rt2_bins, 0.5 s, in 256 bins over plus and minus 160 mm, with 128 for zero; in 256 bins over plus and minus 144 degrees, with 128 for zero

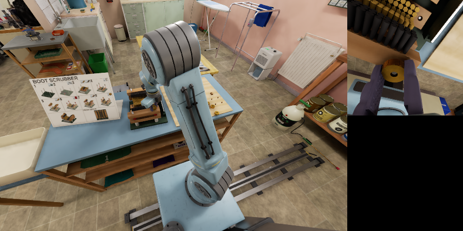R 502 105 149, 0 0 -100, 59 -81 0, 27. Base. Head -19 52. Camera 11 160 665, 59 -20 -78, -32 -95 0

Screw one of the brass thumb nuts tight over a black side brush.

0 121 127 128 128 128 92 250 128 128 128 128 128
